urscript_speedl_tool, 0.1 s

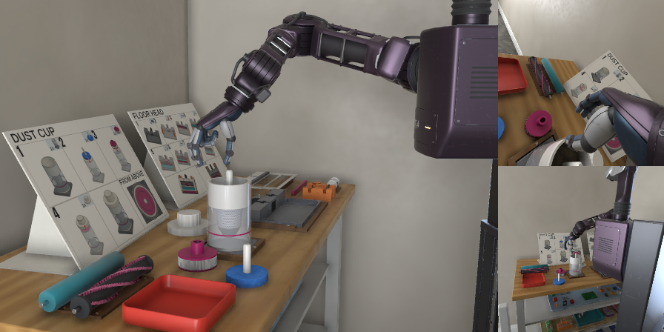R -71 177 1055, -1 100 0, -99 -1 -14, 39, tips 13 13 104, 20 65 106, 5 65 105, -8 34 56, -18 32 50. Base. Camera 381, 0 18 98, 100 0 0

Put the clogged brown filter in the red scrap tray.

speedl(in_tool([-0.141, -0.123, -0.004, 0.05, 0.07, -0.23]), a=5)
rq_move(132)
set_thumb([0.000, 0.000, 0.000])
set_index([0.000, 0.000, 0.000])
set_middle([0.000, 0.000, 0.000])
set_ring([0.000, 0.000, 0.000])
set_little([0.000, 0.000, 0.000])
set_base([0.000, 0.000, 0.00])
